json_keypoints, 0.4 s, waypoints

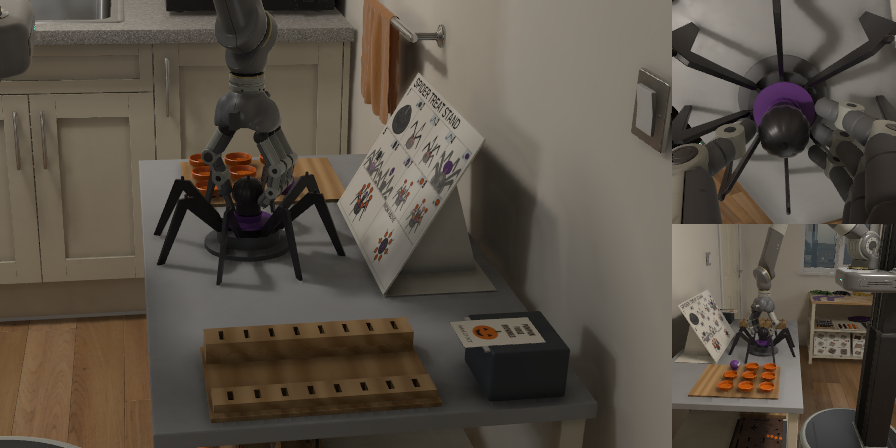R 514 10 110, 1 -1 -100, 87 -50 1, 63, tips 0 -44 176, 30 42 178, 0 42 178, -30 41 178. Base. Camera 263 -1825 781, 20 91 -37, 98 -21 3
{"arm": {"points": [512.9, 11.4, 230.4, 477.9, 30.3, 109.9, 549.7, -10.8, 111.0], "thumb": [0.0, -43.7, 176.1], "index": [30.3, 41.6, 177.8], "middle": [0.0, 42.3, 178.0], "ring": [-30.3, 41.4, 177.8]}, "base": [0.0, 0.0, 0.000]}

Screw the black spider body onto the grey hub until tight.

{"arm": {"points": [512.2, 9.5, 230.2, 475.2, -7.9, 110.0, 551.7, 24.7, 110.5], "thumb": [0.0, -44.1, 176.1], "middle": [0.0, 42.4, 178.0], "ring": [-30.3, 41.3, 177.8]}, "base": [0.2, 0.0, 0.000]}
